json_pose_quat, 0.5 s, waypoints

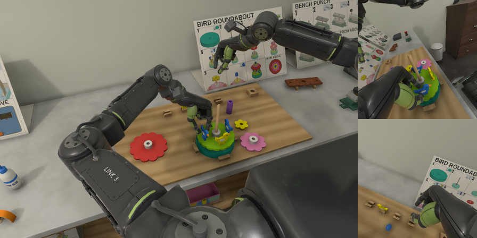R 646 -99 179, 0 36 -93, 100 0 0, 9, tips 15 30 125, 15 64 125, 6 43 74, -10 40 66, -21 39 60. L 459 35 89, -34 -6 -94, -9 100 -3, 8, tips 15 -29 124, 15 -61 127, 6 -44 65, -10 -42 57, -22 -41 52. Base. Camera -38 265 641, 70 -21 -68, -32 -95 -4
{"right": {"position": [0.646, -0.099, 0.179], "rotation": [0.129, -0.695, -0.695, -0.130], "gripper": 0.009, "thumb": [0.015, 0.030, 0.125], "index": [0.015, 0.064, 0.125], "middle": [0.006, 0.043, 0.074], "ring": [-0.010, 0.040, 0.066], "little": [-0.021, 0.039, 0.060]}, "left": {"position": [0.459, 0.035, 0.089], "rotation": [0.175, 0.040, -0.984, 0.021], "gripper": 0.008, "thumb": [0.015, -0.029, 0.124], "index": [0.015, -0.061, 0.127], "middle": [0.006, -0.044, 0.065], "ring": [-0.010, -0.042, 0.057], "little": [-0.022, -0.041, 0.052]}, "base": [0.000, 0.000, 0.000]}

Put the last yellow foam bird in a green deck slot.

{"right": {"position": [0.645, -0.079, 0.163], "rotation": [0.130, -0.694, -0.696, -0.130], "thumb": [0.015, 0.029, 0.124], "ring": [-0.010, 0.040, 0.065]}, "left": {"position": [0.466, 0.037, 0.108], "rotation": [0.177, 0.048, -0.983, 0.020], "gripper": 0.010, "index": [0.015, -0.065, 0.125], "middle": [0.006, -0.043, 0.073], "ring": [-0.010, -0.040, 0.065], "little": [-0.021, -0.040, 0.058]}}
